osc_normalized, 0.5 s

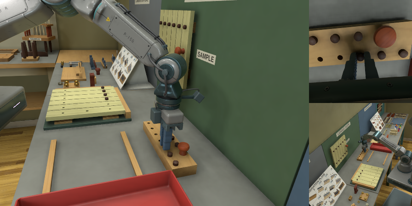R 686 -115 856, 0 0 -100, 21 -98 0, 13. Base. Camera 581 -662 1212, 11 92 -38, 99 -10 5

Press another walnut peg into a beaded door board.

[-0.006, 0.006, 0.166, 0.000, 0.000, 0.000, 0.99, 0.000, 0.000, 0.000]
